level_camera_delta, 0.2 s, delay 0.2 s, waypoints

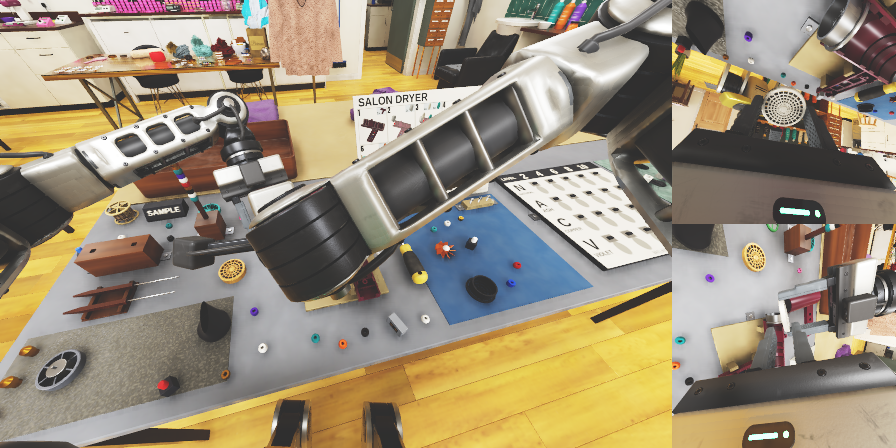R -88 263 222, -34 71 62, -34 -71 62, 22. L -115 303 269, 34 71 -62, 88 0 48, 57. Base. Head 1 47. Camera 454, 0 73 68, 100 0 0

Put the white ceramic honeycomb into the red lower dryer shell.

R490520518500500500500 L500500500501501500494 B500500500
